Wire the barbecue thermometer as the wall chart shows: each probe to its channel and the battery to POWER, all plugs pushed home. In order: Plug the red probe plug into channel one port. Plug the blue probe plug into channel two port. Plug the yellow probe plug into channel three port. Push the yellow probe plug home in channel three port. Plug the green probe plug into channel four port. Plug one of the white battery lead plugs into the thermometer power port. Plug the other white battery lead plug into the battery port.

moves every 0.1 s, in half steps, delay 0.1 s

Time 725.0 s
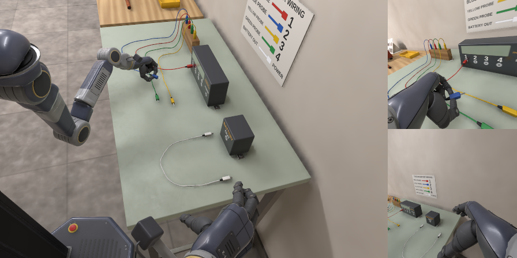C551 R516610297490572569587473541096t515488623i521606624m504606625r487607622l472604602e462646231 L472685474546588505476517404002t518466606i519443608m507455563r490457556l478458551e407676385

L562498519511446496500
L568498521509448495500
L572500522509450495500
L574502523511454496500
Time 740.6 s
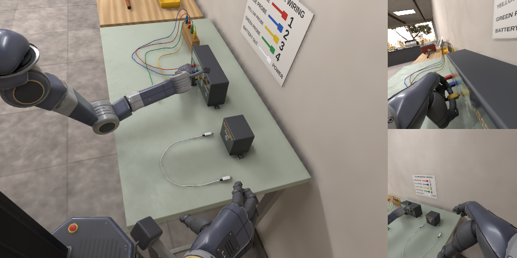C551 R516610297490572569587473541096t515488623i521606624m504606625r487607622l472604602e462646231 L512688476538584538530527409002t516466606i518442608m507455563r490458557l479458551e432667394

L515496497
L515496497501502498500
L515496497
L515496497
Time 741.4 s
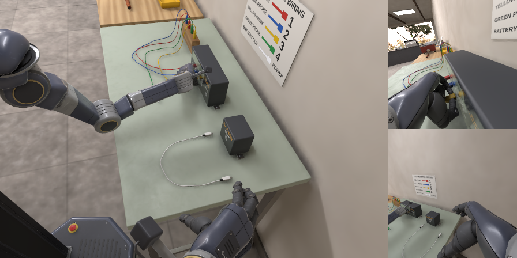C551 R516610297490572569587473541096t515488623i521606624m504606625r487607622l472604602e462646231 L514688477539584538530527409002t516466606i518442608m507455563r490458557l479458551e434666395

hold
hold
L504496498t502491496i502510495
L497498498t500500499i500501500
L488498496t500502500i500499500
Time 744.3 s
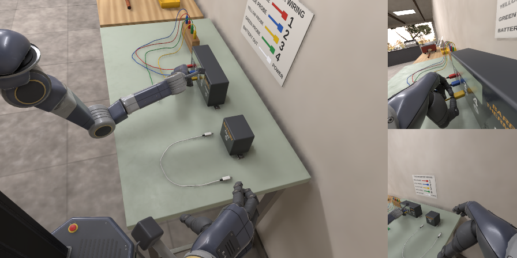C551 R516610297490572569587473541096t515488623i521606624m504606625r487607622l472604602e461646231 L508688475539584538530527409000t517466607i518444609m506457566r491460558l479460553e428669392

L508496499
L511496499m500499498r499499499l500499499
L514496498
L517494498
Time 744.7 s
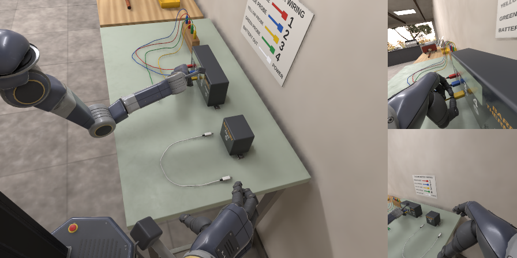C551 R516610297490572569587473541096t515488623i521606624m504606625r487607622l472604602e462646231 L508688475539584538530527409001t516465607i518444609m506456563r490458557l478459552e429669392

L517494498m500499499r500499499l500499499
L520494498
L520494498
L522494497
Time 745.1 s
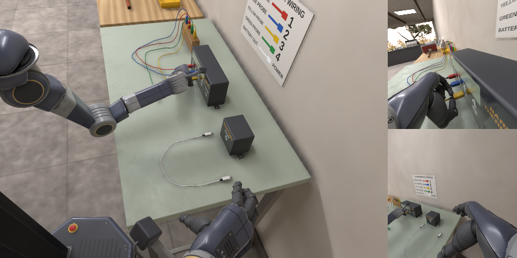C551 R516610297490572569587473541096t515488623i521606624m504606625r487607622l472604602e462646231 L509688475539584538530527409001t515465607i518444609m506455562r490458556l478458551e430668393

L518496499
L517494498
L520494498
hold
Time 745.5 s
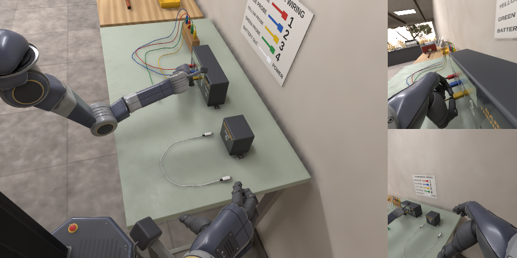C551 R516610297490572569587473541096t515488623i521606624m504606625r487607622l472604602e462646231 L510688475538584538530527409001t515465606i518443609m506455562r490458556l478458551e431668393

L521494496
L522494497
hold
hold
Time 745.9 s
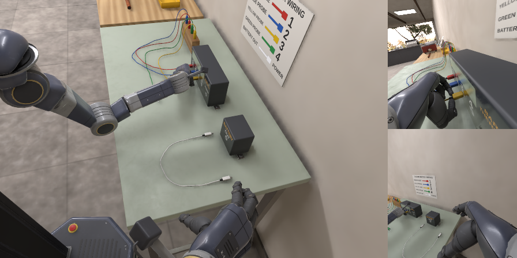C551 R516610297490572569587473541096t515488623i521606624m504606625r487607622l472604602e462646231 L510688475538584538531527409001t514465606i518443609m506455562r490458556l478458551e431668393

hold
L510496497t503490495i502511494
L501496498t500499500i500501500
L500496500t500502500i500499500
L501494498t500503500i500497500
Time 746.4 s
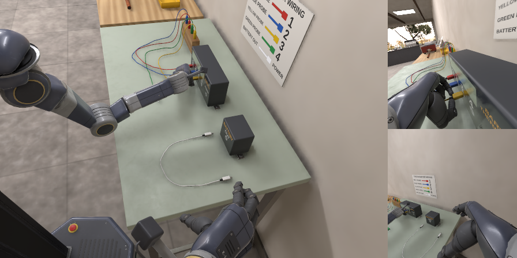C551 R516610297490572569587473541096t515488623i521606624m504606625r487607622l472604602e462646231 L510688475539584538529527408002t514465606i518442610m506455562r490458556l478458551e430668393

L501486496t500505500i500496499
L496476492t500508502i499491499m500501503r500501502l500501501
L485460490t502507501i499489498m500501506r500503503l501502505
L473454489499502502500i499493499r500501506l500501503
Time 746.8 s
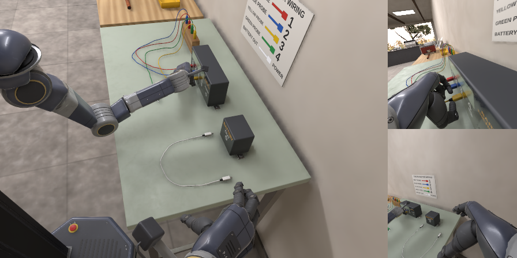C551 R516610297490572569587473541096t515488623i521606624m504606625r487607622l472604602e461646231 L510683474539584538529528408014t514473607i517433608m506456565r490459558l478459553e430668392

L459462488496520502500t503501499i500498499m500500506r500501504l501501505e465516495
L448474482492540504500i500501500m500500506r500500503l500501504e443524488
L445486479491552505500m500501505r500500502e440522483
L448496482491556505500i500501500r500500502l500501502e449516487
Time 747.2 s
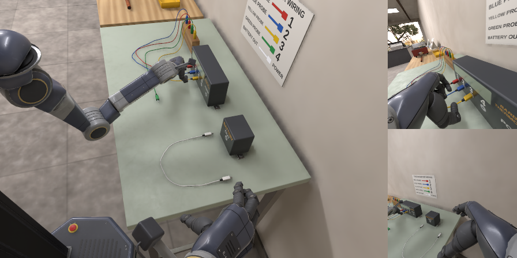C551 R516610297490572569587473541096t515488623i521606624m504606625r487607622l472604602e461646231 L500677470545587523504523403016t517474606i517431608m506456573r490460562l478461558e420673390

L452504483491558505500r500500502
L457506484491558505500m500500501r500500502l501500501
L460510486489558504500r500500502
L462512487489558504500
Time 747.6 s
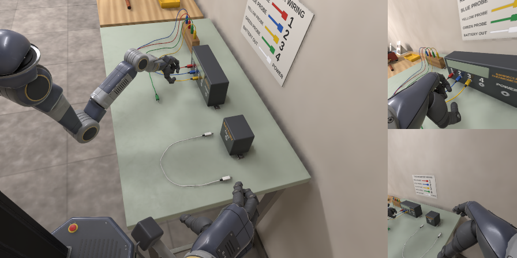C551 R516610297490572569587473541096t515488623i521606624m504606625r487607622l472604602e461646231 L490679466545589496462515409015t517474606i517431608m506457574r490460565l479461559e412674390

L463514486491558505500
L466516485491558505500
L464518487489558504500
L463520486489558504500
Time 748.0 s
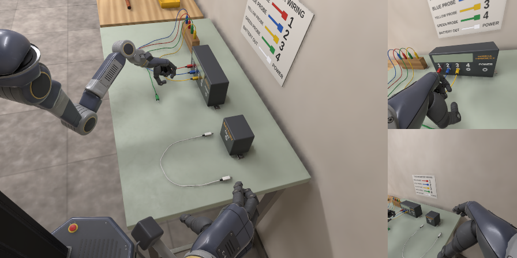C551 R516610297490572569587473541096t515488623i521606624m504606625r487607622l472604602e462646231 L482682462535589472426508433015t517474606i517431608m506457574r490460566l479461559e410671398

L462524483491556505500
L462526483491552505500
L464522484492542504500
L470518486495528503500
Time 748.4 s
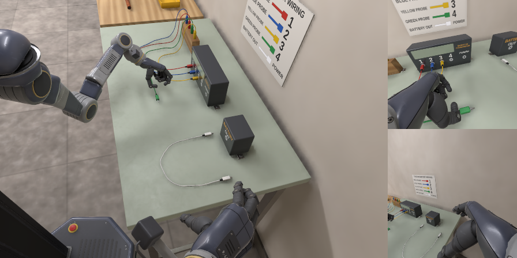C551 R516610297490572569587473541096t515488623i521606624m504606625r487607622l472604602e462646231 L473688457517587454405501467015t517474606i517431608m506457574r490460566l479461559e409666407

L480512489499516502500
hold
L497500498
hold
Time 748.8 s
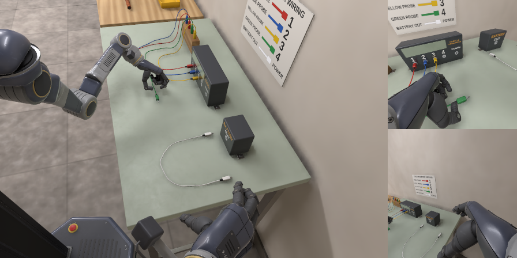C551 R516610297490572569587473541096t515488623i521606624m504606625r487607622l472604602e462646231 L471690457514587454404500472015t517474606i517431608m506457574r490460566l479461559e409666408

hold
L501520486500498500500t500495500i500505500
L503538474e490518474
L503536477i500505500
L500524487i500505500
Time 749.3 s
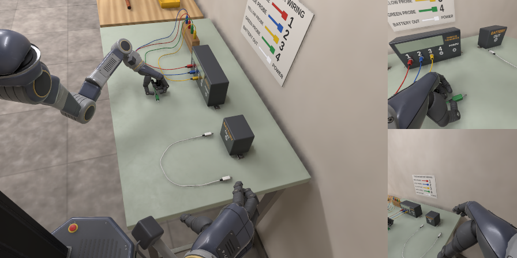C551 R516610297490572569587473541096t515488623i521606624m504606625r487607622l472604602e462646231 L472696453514587454404500471008t517470606i518436608m506457574r490460566l479461559e408668404

L501514493i500505500
L500506497t501499500i501505500
Lt500497500i500505500
Lt500496500i501505500
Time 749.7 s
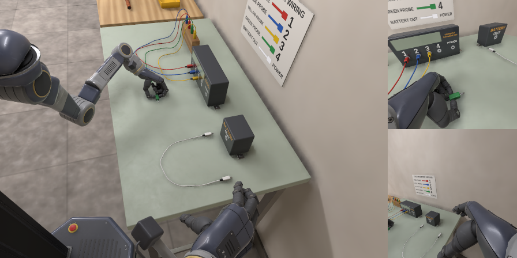C551 R516610297490572569587473541096t515488623i521606624m504606625r487607622l472604602e462646231 L472698452514587454404500471004t518468606i518442608m506457574r490460566l479461559e408669403

Lt500499500i500501500
Lt500498498i501502498m500500499
Lt500495497i501505496m500500497r500500497l500500498
hold
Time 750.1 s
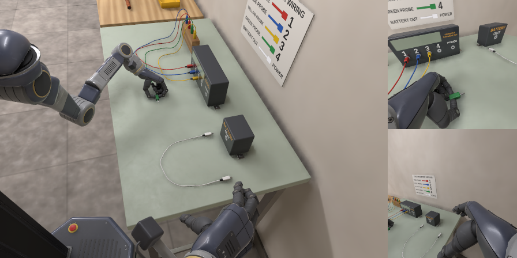C551 R516610297490572569587473541096t515488623i521606624m504606625r487607622l472604602e462646231 L472698452514587454404500471002t518466606i519442607m506457572r490460564l479461558e408669403

Lt500498499i500504498m500500497r500500497l501500497
Lt500497499m500500497r500500497
L498496499500498500500t500499500i501503499m500500497l501499498
L498478499501490498500t500499499m500500497r500500497l500500498
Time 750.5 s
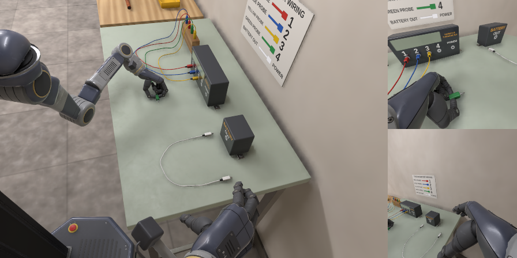C551 R516610297490572569587473541096t515488623i521606624m504606625r487607622l472604602e462646231 L472698452515587454404500470002t518466606i518442608m506457569r490460561l479461556e408669403

L500458500504478498500m500500497r500499498l500500498
L507452501507464498500m500500497l500500498
L519456502508454496500i500504498m500499498r499499499
L528468504509450495500t500498499m500499498r499499498l500499499
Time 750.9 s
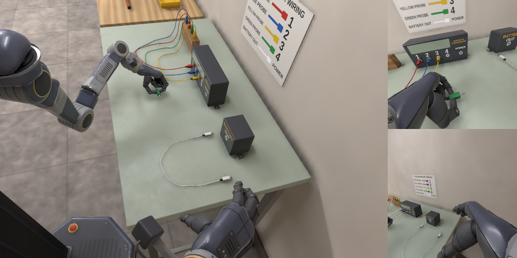C551 R516610297490572569587473541096t515488623i521606624m504606625r487607622l472604602e462646231 L475689453527589463415504447002t518466606i519442608m506456566r490459559l479460554e407672396

L531478506509448495500t500497498i500505497m500499498l500499498
L533484506509446495500t500496498i501506497r500499498
L533490506509446495500t500497498i501505497m500499498l500499498
L532494505509446495500i501506497r500499499
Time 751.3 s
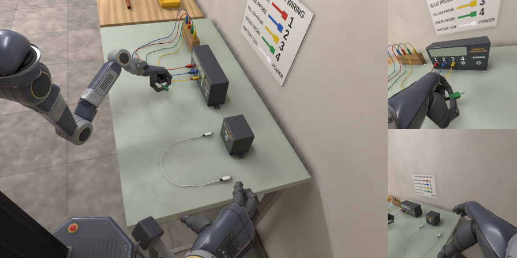C551 R516610297490572569587473541096t515488623i521606624m504606625r487607622l472604602e462646231 L483686456541590483443511419002t518466606i518442608m506455564r490458557l478459552e408676385

L533494506509446495500t500496498m500500499r500499499
L536496506509446495500t500495497i501508496r500499499
L536498506509448495500
L538500507509448495500t501493497i502509496
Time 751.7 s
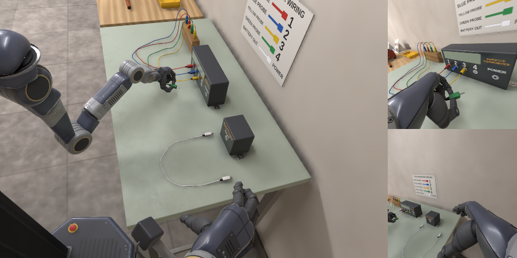C551 R516610297490572569587473541096t515488623i521606624m504606625r487607622l472604602e462646231 L492685459546588510485520403002t518466606i518442608m506455563r490457556l478458551e409677379

L542502508509446495500t500493497
L544502509509446495500
L545504510511450496500e553482537
L547508512508464496500t501494497
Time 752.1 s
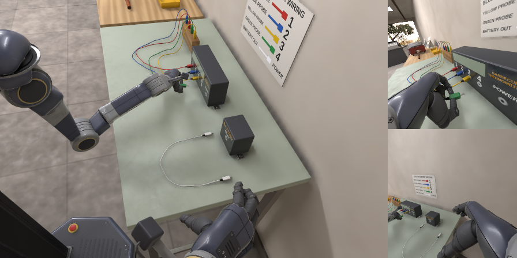C551 R516610297490572569587473541096t515488623i521606624m504606625r487607622l472604602e462646231 L501686461542585531518526405002t518466606i519443608m506455563r490457556l478458551e418675384

L541510512505478497500t501495498i501507496
L527508508501490498500t501496498
L512504504t500498499i500505497
Lm500500501r500500501l501500501
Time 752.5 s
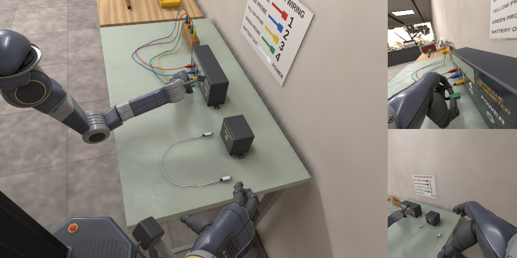C551 R516610297490572569587473541096t515488623i521606624m504606625r487607622l472604602e462646231 L508688463539584537528527408002t518466606i519443608m506455563r490457556l478458551e425672388

Lm500500502
L498498499r500500502
hold
hold
hold
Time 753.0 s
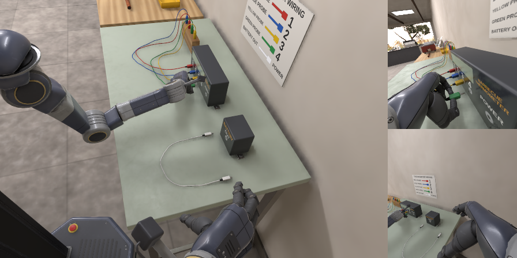C551 R516610297490572569587473541096t515488623i521606624m504606625r487607622l472604602e462646231 L508688463540584537528527408002t518467606i518443608m506455564r490457558l479459552e425672388

L506498502500498500500
L512498504500496500500
L513500503501496498500
L512500502
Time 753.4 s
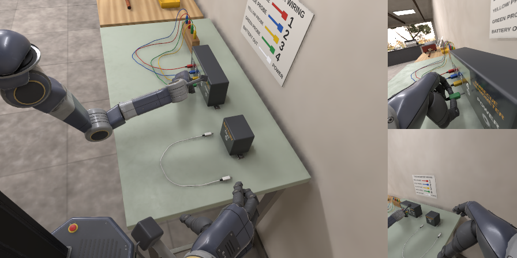C551 R516610297490572569587473541096t515488623i521606624m504606625r487607622l472604602e462646231 L511688464539584538530527409002t518467606i518443608m506455564r490457558l479459552e427671389

L509498502500498500500
L506498502
L506498502
L506498502
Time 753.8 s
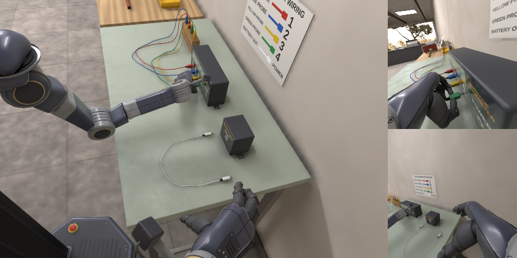C551 R516610297490572569587473541096t515488623i521606624m504606625r487607622l472604602e462646231 L512688465539584538531527409002t518467606i518443608m506455564r490457558l479459552e429670390

hold
Lt501497499l500500501
L501498498t501496498i501506497r500500499
Lt501495498i501507496m500500499l500500499
Lr500500498
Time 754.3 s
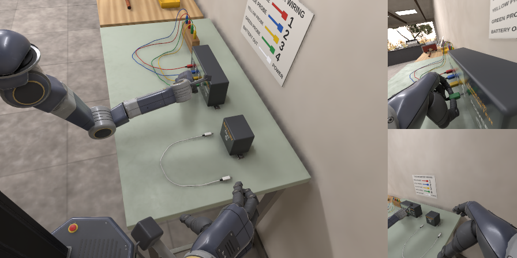C551 R516610297490572569587473541096t515488623i521606624m504606625r487607622l472604602e462646231 L513688465539584538531527409002t518466606i518443608m506455564r490457557l478459552e430669391

Lt501494497i502508495
Lt501493497i502509495m500500499
hold
hold
L501498498t501491496i501510494
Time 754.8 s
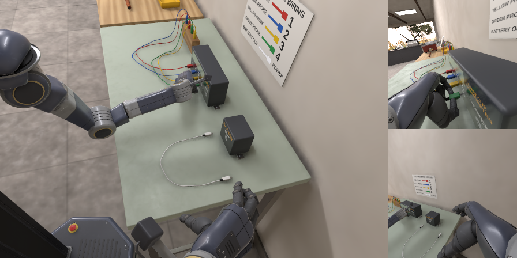C551 R516610297490572569587473541096t515488623i521606624m504606625r487607622l472604602e462646231 L513688465539584538531527409002t518466606i519443608m507455563r490457556l478459551e430669391

L502496497t502485492i503515490m500500501
L504496498t503482490i504518488
L508498499
L510498500t503481490m500500499
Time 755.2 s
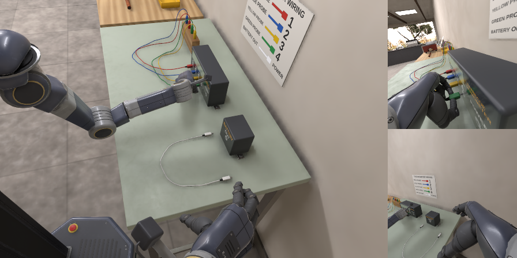C551 R516610297490572569587473541096t515488623i521606624m504606625r487607622l472604602e462646231 L513688465538584538531527409002t518466606i518443608m506455564r490457556l478459551e430669391

L510496500
L508496499
L511496499
L514496498
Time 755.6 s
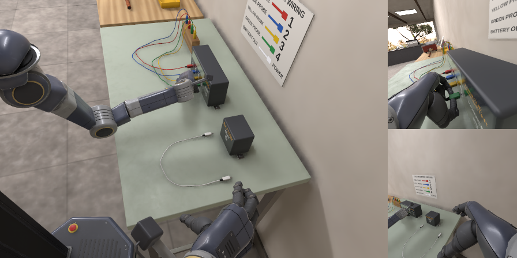C551 R516610297490572569587473541096t515488623i521606624m504606625r487607622l472604602e462646231 L514688465538584538531527409002t518466607i519443608m507455563r490457556l478459551e431669391

L516496500
L516496500
L516496500
L514496498
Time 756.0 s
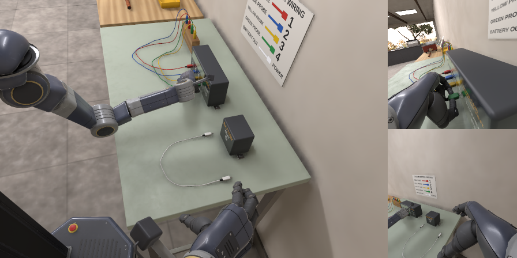C551 R516610297490572569587473541096t515488623i521606624m504606625r487607622l472604602e462646231 L515688465538584538532527409002t516466607i518442609m507455563r490457556l478459551e432668392

L514496498
L517496498
L517496498
L517496498
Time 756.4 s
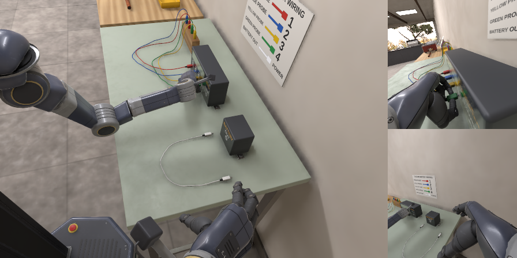C551 R516610297490572569587473541096t515488623i521606624m504606625r487607622l472604602e462646231 L516688466538584538532527409002t516466607i518442609m507455563r490457556l478459551e433667392

L516496500
L514496498
hold
L508496496
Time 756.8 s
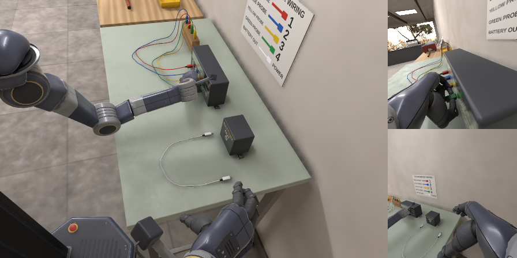C551 R516610297490572569587473541096t515488623i521606624m504606625r487607622l472604602e462646231 L518688466538584538532527409002t516466607i518442609m507455563r490457556l478459551e434667393

hold
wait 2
L504496498t503490495i502511494
L500496500t501500500i500501500
Lt500502500i500499500
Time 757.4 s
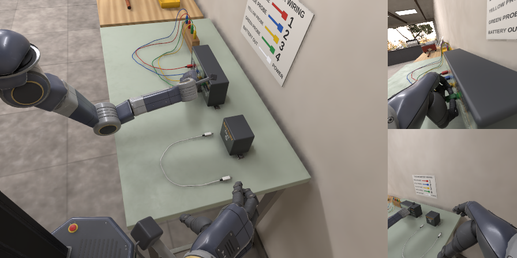C551 R516610297490572569587473541096t515488623i521606624m504606625r487607622l472604602e462646231 L518688466539584538531527409002t516466607i518443609m507455563r490457556l478459551e434667393

L501494498t500503501i500497500
L501486496t500504501i500496500
L498476493t500507500i499491499m500501503r500501502l500501501
L490462487i499491499m500501507r500503503l501503503
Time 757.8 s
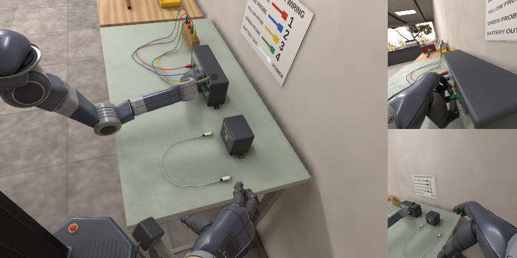C551 R516610297490572569587473541096t515488623i521606624m504606625r487607622l472604602e462646231 L518685465539584538531527409010t516471607i518437609m507455563r490458556l478459551e434667393

L483450476t501504500i499494499m500502507r500502506l500502505
L483454448496502499500t501501499m500500506r500501504l500501503
L486462418491502498500m500500505r500500503l500500502
L490474397488502496500r500500502l501500502
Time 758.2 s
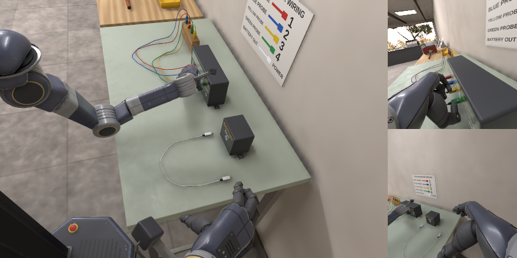C551 R516610297490572569587473541096t515488623i521606624m504606625r487607622l472604602e462646231 L515676454540585535530524408016t517475606i517431608m507457572r490460562l478461555e433669389

L494488385485502496500r500500502e494510475
L500506385482502496500m500500501r500500502
L506520387482502496500r500500502l500500502
L513534390484502495500r500500502
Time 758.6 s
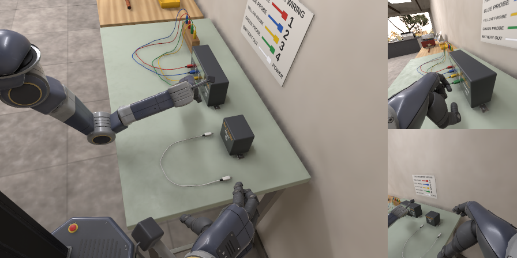C551 R516610297490572569587473541096t515488623i521606624m504606625r487607622l472604602e461646231 L516676429544587525529512405016t517475606i517431608m507457574r490460564l479461558e431671383

L518546397484502495500l500500502
L517548411487502497500
L514542424488502498500
L510534442
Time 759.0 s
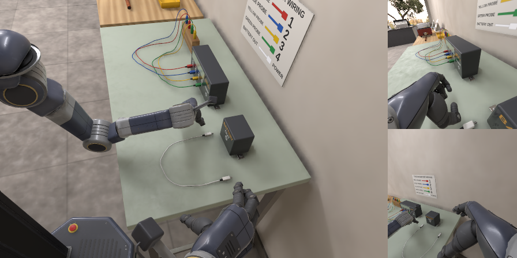C551 R516610296490572569587473541096t515488623i521606624m504606625r487607622l472604602e461646231 L520686409546587515528502404016t517475606i517431608m507457574r490460566l479461559e431672377

L508524458496502499500
L503512477
hold
L498500499
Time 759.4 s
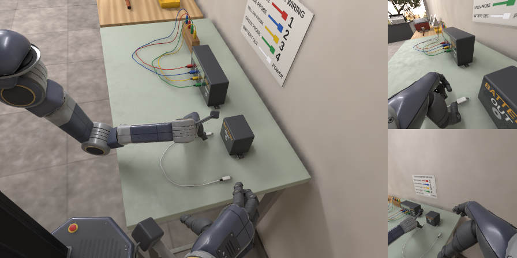C551 R516610296490572569587473541096t515488623i521606624m504606625r487607622l472604602e461646231 L521690403547587514528500404016t517475606i517431608m507457574r490460566l479461560e431673376

hold
hold
L499498502
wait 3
L498500503
hold
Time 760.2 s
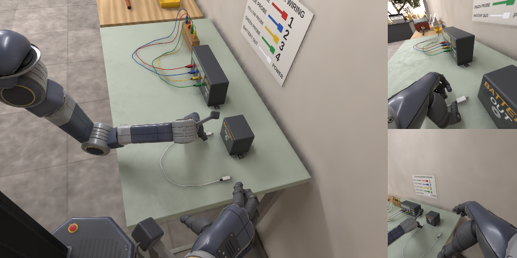C551 R516610297490572569587473541096t515488623i521606624m504606625r487607622l472604602e461646231 L521690403547587513527500404016t517475606i517431608m507457574r490460566l479461560e431673376

hold
L497498500
hold
L504510501500498500500t501495501i501505500
L516530502500496500500
L520536503t500496500i500505500
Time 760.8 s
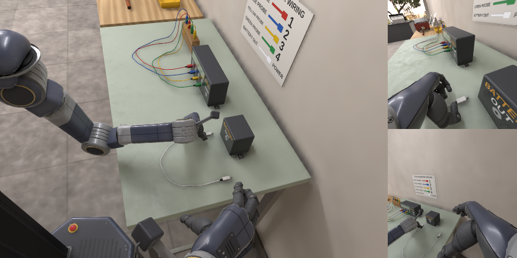C551 R516610296490572569587473541096t515488623i521606624m504606625r487607622l472604602e461646231 L522692403546587514529500404012t517472607i518434608m507457574r490460566l479461560e432672376

L513532503i500505500
L506520502t500499500i500505500
L499508502t500498500i501505500
L497500500t500497500i501505500
